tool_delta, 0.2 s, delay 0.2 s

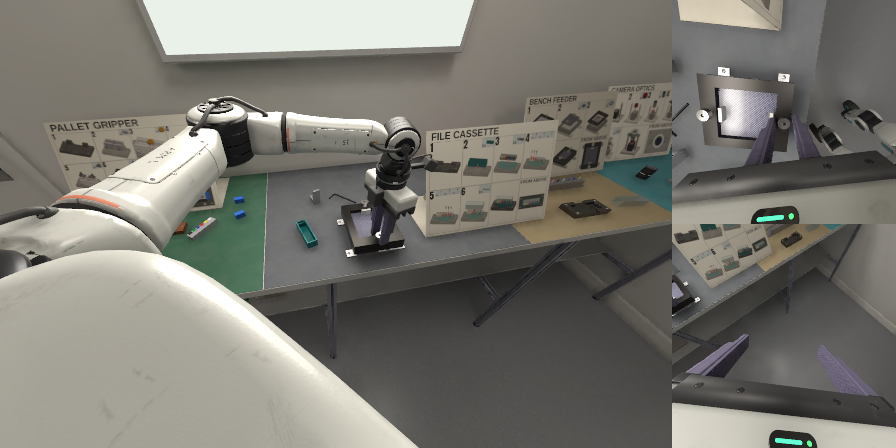R 416 189 -70, 30 83 47, 80 5 -59, 128. L 115 437 398, 0 100 0, 42 0 -91, 30. Base. Head 36 45. Camera 513, 0 71 71, 100 0 0

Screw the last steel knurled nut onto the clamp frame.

R500500500 L500500500500500394500 B500500500 E499500
